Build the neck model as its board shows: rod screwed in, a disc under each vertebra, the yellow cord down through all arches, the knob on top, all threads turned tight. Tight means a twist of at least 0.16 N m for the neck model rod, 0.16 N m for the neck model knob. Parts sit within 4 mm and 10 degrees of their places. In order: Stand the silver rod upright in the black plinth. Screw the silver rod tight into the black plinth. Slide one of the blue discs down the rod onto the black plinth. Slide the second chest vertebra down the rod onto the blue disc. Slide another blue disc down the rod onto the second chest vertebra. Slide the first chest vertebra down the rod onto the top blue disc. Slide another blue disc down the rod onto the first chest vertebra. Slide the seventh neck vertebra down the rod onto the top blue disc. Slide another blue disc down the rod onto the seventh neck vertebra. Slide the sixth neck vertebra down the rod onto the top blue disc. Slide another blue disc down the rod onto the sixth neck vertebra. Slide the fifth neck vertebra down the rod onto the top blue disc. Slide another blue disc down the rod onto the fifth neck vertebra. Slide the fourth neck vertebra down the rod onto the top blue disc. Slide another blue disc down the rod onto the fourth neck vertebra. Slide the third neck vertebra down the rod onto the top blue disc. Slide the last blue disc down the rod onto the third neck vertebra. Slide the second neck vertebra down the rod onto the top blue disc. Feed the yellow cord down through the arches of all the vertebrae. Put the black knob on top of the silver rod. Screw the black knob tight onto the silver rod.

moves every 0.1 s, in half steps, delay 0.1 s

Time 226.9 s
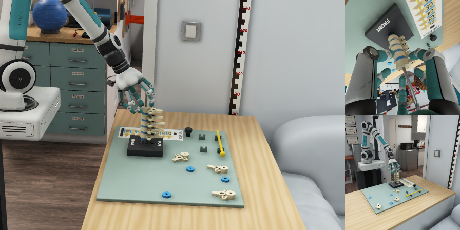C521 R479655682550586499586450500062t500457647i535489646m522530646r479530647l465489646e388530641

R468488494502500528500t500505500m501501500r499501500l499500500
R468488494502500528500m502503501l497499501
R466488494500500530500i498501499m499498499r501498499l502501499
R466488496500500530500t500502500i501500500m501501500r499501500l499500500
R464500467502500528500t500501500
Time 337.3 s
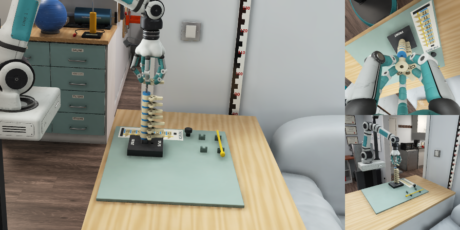C521 R485630681500600500598500518041t500474646i523493646m518525646r484523646l483494646e397532642

hold
hold
R496500496
hold
R496502496
R498504498
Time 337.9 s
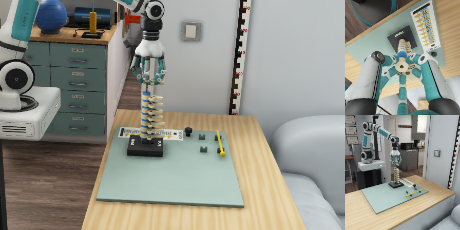C521 R484631681500600500598500517041t500474646i523493646m518525646r484523646l483494645e397532642

R498506498
R498508498
R498510498t501509496i485504493l506508497
R498512498
R496510498
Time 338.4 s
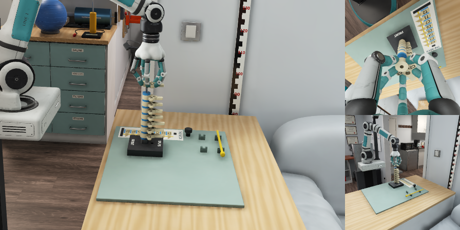C521 R484634681500600500598500517041t500474646i523493646m518525646r484523646l482494646e398532643

R496510498
R498506498
R498502498
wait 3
R498498498
hold
R500500498
R498502498
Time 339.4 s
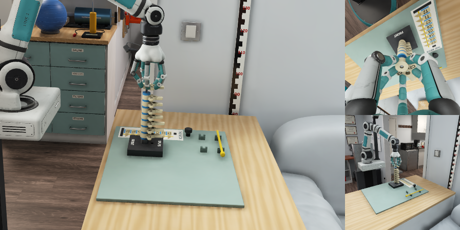C521 R485635681500600500598500517041t500474646i523493646m518525646r484523646l483494646e399532643

R498504498
hold
hold
Rt501509497m491487494r509485492
hold
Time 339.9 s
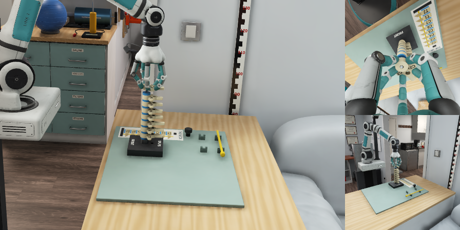C521 R485636681500600500598500517041t500474646i523493646m518525646r484523646l483494646e399532643

Rt500496499m502503500r498502500l506508496
Ri491503496m502502500l504505498
Rm502502499r499503499l504505497
Rt500495499m502502499r498502499l506503497
Rt500493500m502502499r497502499
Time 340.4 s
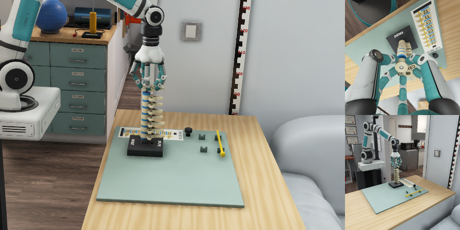C521 R484636681500600500598500517048t500470645i522494646m520528645r483527646l481496646e399532643

Rt500492501m503503500r496501499l506501497
Ri494502497m501502501r496502500
hold
hold
hold
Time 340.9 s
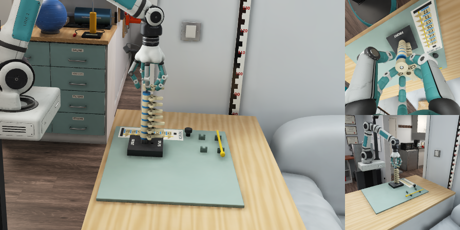C521 R484636681500600500598500517059t500462646i523493646m522531646r478529646l482497646e399532643

R498502496500506500500
R498508496500512500500
R500512496500514500500
R500514498500512500500
hold
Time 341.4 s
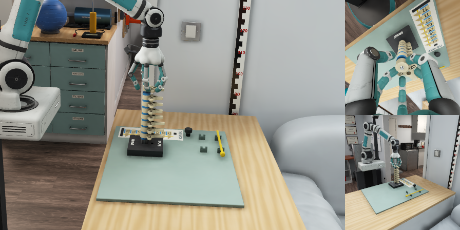C521 R484638681500600500600500509059t500462646i523493646m522531646r478530646l482496646e400533644

R500502498
hold
hold
Ri503499500r500502501l497499500
hold
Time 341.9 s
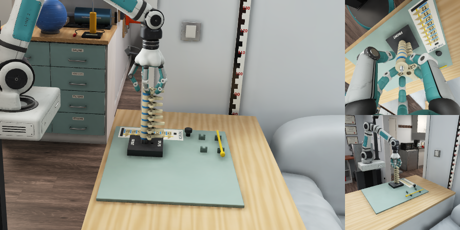C521 R484639681500600500600500508060t500462646i523493646m522531646r478530646l482496646e400533644

hold
Ri503499500l497499500
Rl497499500
Ri503499500
Rt500499501l498498500
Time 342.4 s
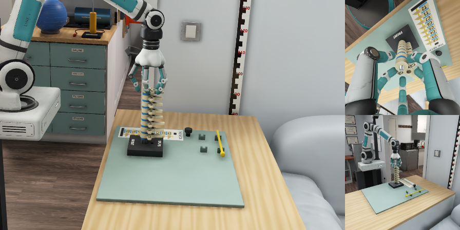C521 R485639681500600500600500508061t500461646i528491646m522531646r478531647l477495645e400533644

Rt500498501i503499500m500500501l498498500
Ri503499500l498498500
Ri504498500l498498500
Ri504498500r499500500l497498500
Ri504498500
R498496498t500502500i499500501m499498500r501498500l500500501
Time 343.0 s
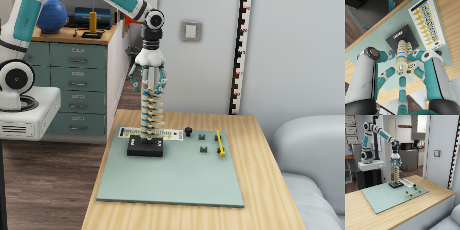C521 R485639681500600500600500508062t500460647i533489646m522531647r477531647l474492645e400533644

R498480498t500505500i496502501m497496500r503495500
R502462496502504500500t500508500i492503500m495493500r506492500
R528452488508522500500t500510500i495502500m494492500r506491500
R562458477514540502500i495502500m497496500r504495500
R592492467520558504500t500505500i497501500m497496500r503496500
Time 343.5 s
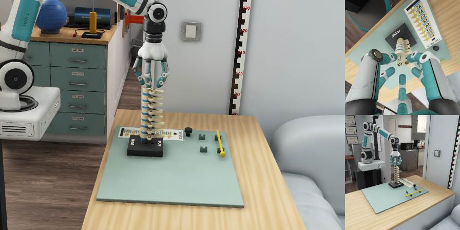C521 R491630679500600505600501492042t500470647i527491647m517523647r483523647l475492646e402533643

R610530466524570506500t500501500i497501499m499498499r502498499l502501500
R616552466524574510500t500504498i493502497m495493497r505493497l507502497
R614560466524572514500t500502500i499500500m499499500r500499500l500500501
R608568468526570516500t500503499i496501499m497496499r503496499l503501499
R602574471524568518500t500506498i493502497m496494497r504494497l507502497
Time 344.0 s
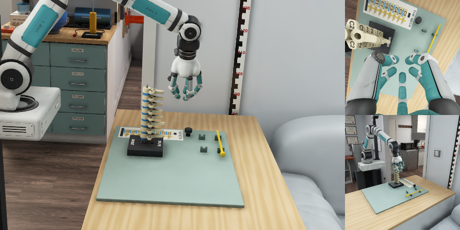C521 R522643671498596528573520435033t500474646i523493646m514520646r486519646l478493646e429545641

R598582475524566520500t500499500i501500500m501501500r499501500l499499500
R594588477522562522500t500499501i504499501m502503501r497504501l496499501
R590590479522560524500t500497502i506498503
R584592483520556524500
R570596497518546522500m501501501
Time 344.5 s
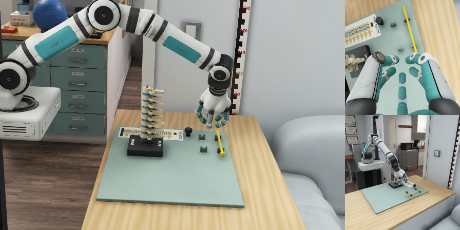C521 R547666666498588547520546414035t500474646i524492647m515520646r485520646l476492646e454572635

R554598513514536518500
R532580522508522510500
R510552524
R498522516
R496506506
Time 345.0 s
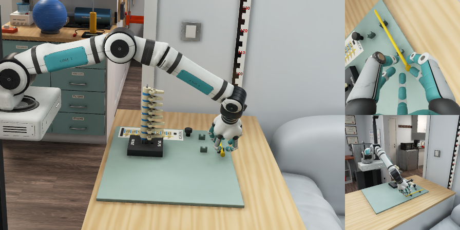C521 R555684671499585553501553415036t500474647i525492647m515521647r485521646l476492646e462590636

hold
hold
R500508514
R500520530
R498530528
R496532516
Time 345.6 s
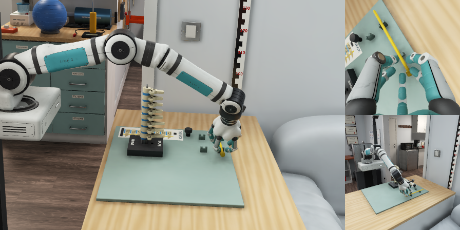C521 R556688675499585553501553415036t500474647i525492647m515521647r485521646l476492646e463593638

R496526506
R498516500
hold
R498500498
hold
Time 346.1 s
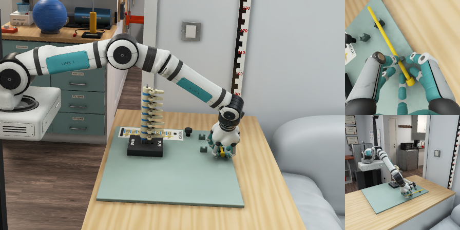C521 R555693677499585553501553415036t500474647i525492647m515521647r485521646l476492646e464596638

hold
Ri497501500m498498500r502498500l503501500
hold
Rm498498500
Ri497501500m498498500r502498500l503501500
Ri497501500m498497500r502498500l503501500
Rr502498500
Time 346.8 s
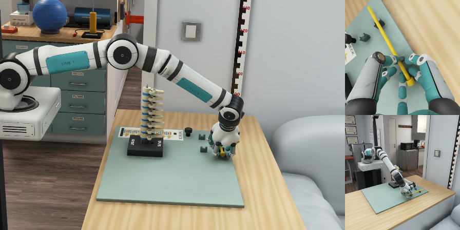C521 R555693677499585553501553415031t500474647i521493647m513518647r487518646l479494646e464596638

Ri497501500m498497500r502497500l503501500
Ri497501500l503501500
Ri497501500m498497500r501497500
Ri497501500r502497500l503501500
Ri497501500m498497500l503501500
Ri497501500r502498500
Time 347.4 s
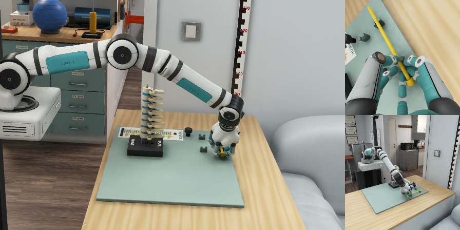C521 R555693677499585553501553415025t500474647i517495647m510514647r489515646l483495646e464596638

Rm498498500r502498500l503501500
Rr502498500l502500500
Rm498498499r502498500
Rm498497499r502498500
Rm499499499r501499500
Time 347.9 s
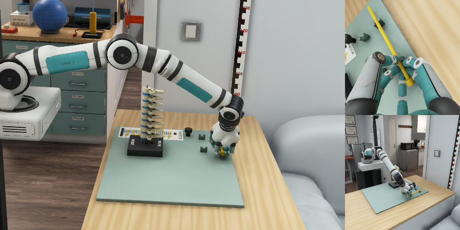C521 R555693677499585553501553415020t500474647i514496647m508511647r492511647l487495646e464596638

Rm500499500
hold
Rr500500499
Rt500500499m500500499
Rr500501500
Rr500501500
Rm500500501
Rr500499500
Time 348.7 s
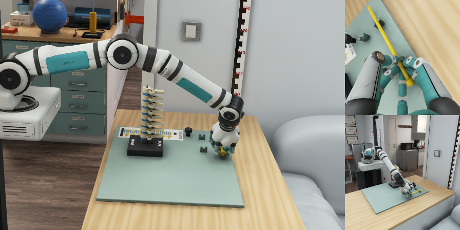C521 R555693677499585553501553415021t500474646i514496647m509511646r492512647l487495646e464596638

Rt500500501r500499500
Rm499500500
hold
hold
hold
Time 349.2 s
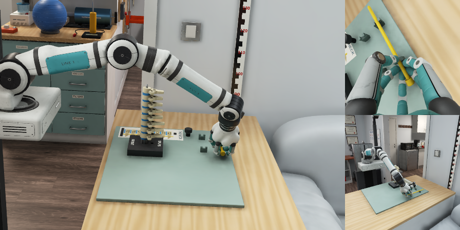C521 R555693677499585553501553415021t500474647i514496647m508512647r491512647l487495646e464596638

R498482500
R496466502
R496446508
R496432516
R498418526
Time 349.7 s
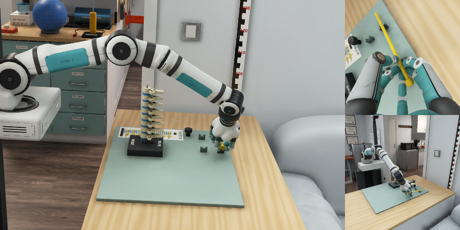C521 R555687678499585553501553415021t500474647i514496647m508512647r491512647l487495646e462591639

R497412536
R497414548
R497418556
R497424566502500500500
R497432572498500500500
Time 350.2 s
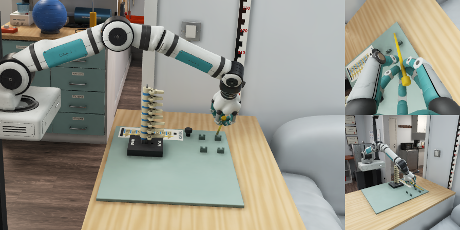C521 R555665689499585552501552415020t500474647i514496647m508512647r491511647l487495646e458582644

R497440580482500500500
R497448586464500497500
R495458592456502491500
R495468588458504485500
R495478568468504482500
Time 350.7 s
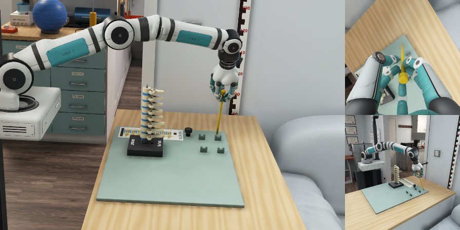C521 R555650713503596529502529404020t500474647i514496647m508512647r491511647l487495646e456588663

R495488544480502484500
R496492518
hold
hold
R496498498500500498500
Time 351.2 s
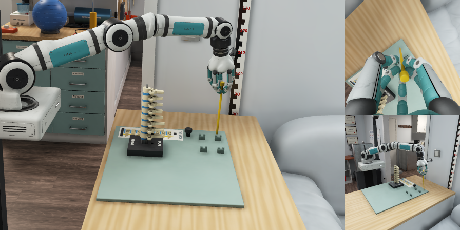C521 R555648721512598517502516401020t500474647i514496647m508512647r491511647l487495646e454589668

hold
hold
hold
hold
hold
R496500496
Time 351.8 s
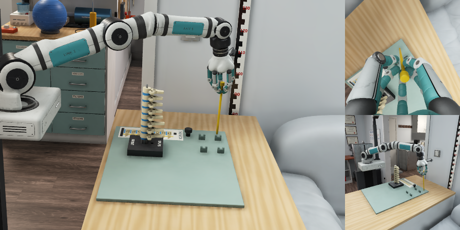C521 R555648721513598516502516401020t500474647i514496647m508512647r491511647l487495646e454588668

hold
R496498496
hold
hold
R496494498
R496486498e504500502
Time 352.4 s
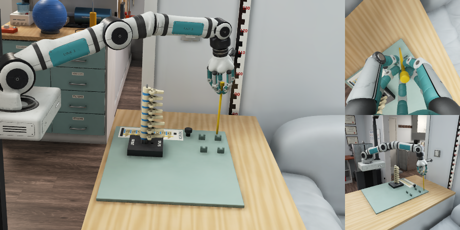C521 R555648721513598516502516401020t500474647i514496647m508512647r491511647l487495646e454587668

R498476496e504488502
R498466496e504476502
R496458496e504470502
R496448498e502470502
R496448498e504470502
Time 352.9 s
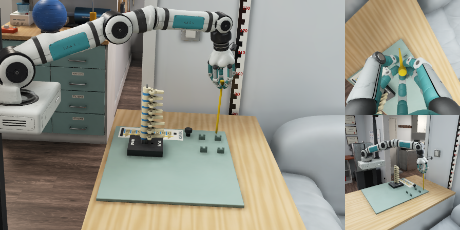C521 R555640721513598516502516401020t500474647i514496647m508512647r491511647l487495646e454579668

R496454498e504470502
R496462498i499500499e502470502
R496460498e502470502
R496460496e502470502
R496462496e502470502
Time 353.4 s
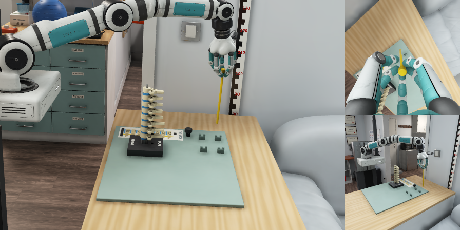C521 R555628721513598516502516401020t500474647i514496646m508512647r491511647l487495646e454569668

R496464496e504472502
R496462498e504472502
R496462498e504472502
R496462496e504470502
R496458496e504470502
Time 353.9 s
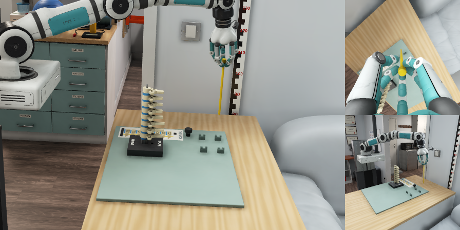C521 R555619721513598516502516401020t500474647i513496646m508512647r491511647l487495646e454559668

R496458496e504470502
R496460498e504472502
R496462498e504472502
R496462498e502470502
R496462496e502470502
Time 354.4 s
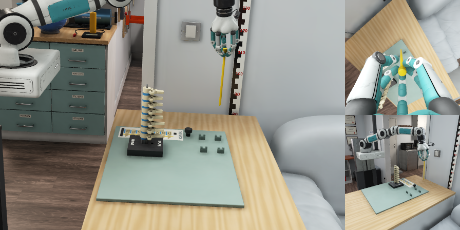C521 R555609721513598516502516401020t500474647i513496646m508512647r491511647l487495646e454549668

R496460496e502470502
R496460496e504470502
R496464496e502468502
R496472496e502468502
R496482496e502482502
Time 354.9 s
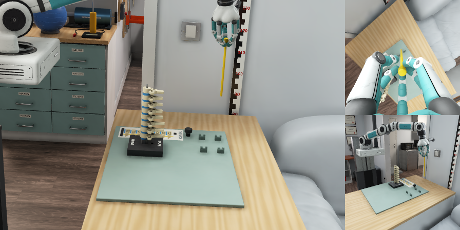C521 R555599721513598516502516401020t500474647i513496646m508512647r491511647l487495646e454539668

hold
R494498498
hold
hold
hold
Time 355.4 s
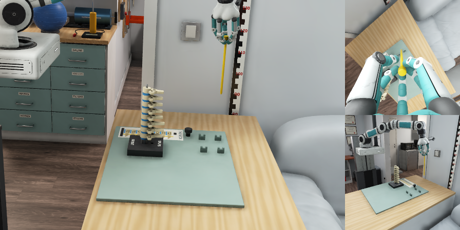C521 R555598721513598516502516401020t500474647i513496646m508512647r491511647l487495646e454537668

hold
R496496496t500501500m499499499
R488492490498492500500t500504500i497501500m497496499r502497500l503501500
R474488484496480498500t500506500i496501500m497495500r503496500l504502500
R454480473494462496500t500506500i496501500r503496500l505502500
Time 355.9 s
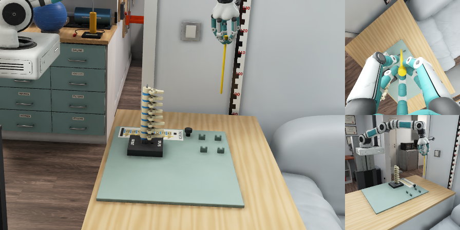C521 R554598720512598516507515401017t500476647i513496647m507510647r492511647l487496647e452532667

R437474463490446494500t500506500i495502500m496495500r504495500l500500499
R427470455488436494500t500506500m499499499r505494501
R425468453488432494500t500506500i499501499r502498500l499500499
R425470453488430494500t500506500r501499498
R425470455488430496500t500506500
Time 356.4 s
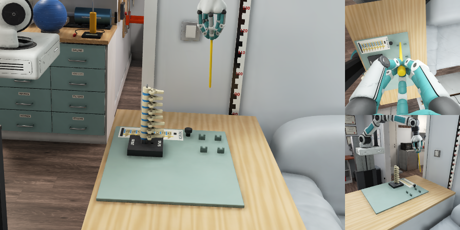C521 R536591710510599513557505418007t500485647i511496648m506508647r494508650l487495647e437507660

R425470455488430498500t500502499i495502498m497496498r505494497l503501499
R425470455490428498500t500504496i490504495m494492495r508489495l507503496
R425470453490428498500t500506495i488504493m493490493r510487493l510503494
R425468453490430498500i489504494l508503495
R425468455490430500500t500506497i490505494
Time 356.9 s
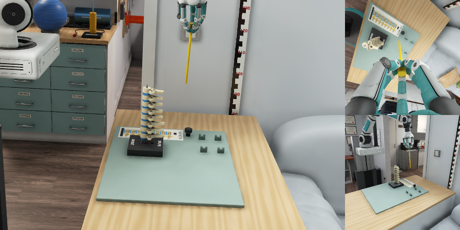C521 R517584698507599509596496471004t500487646i509496647m505507647r494506649l489496646e420492652

R425470455490430500500
R427470455490430500500
R427470455492430500500l507503496
R431474457492434502500
R439482461494444502500
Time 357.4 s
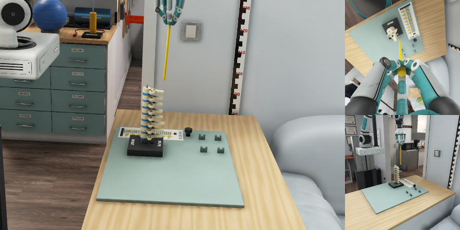C521 R497576687504600504593494535004t500487646i509495647m505507646r494506649l489496646e403484644

R458498473496460502500
R476510484496476502500
R488508492
hold
R498498498500500500500
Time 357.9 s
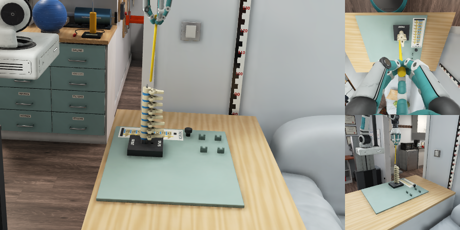C521 R489577682502600502581497559004t500487646i509495647m505507646r494506649l489496646e398482642

hold
Rt500505497i491507494r510489492
hold
hold
hold
hold
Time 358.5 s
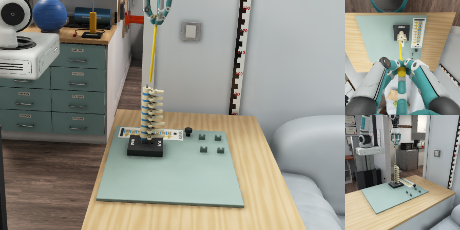C521 R489577682502600502581497559004t500487646i509496647m505507646r494506649l489496646e398482643

R498496498
hold
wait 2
R498510500506500494500
R500524502510500490500t500504498i490507494r511489492l507502497
R500532500508500490500
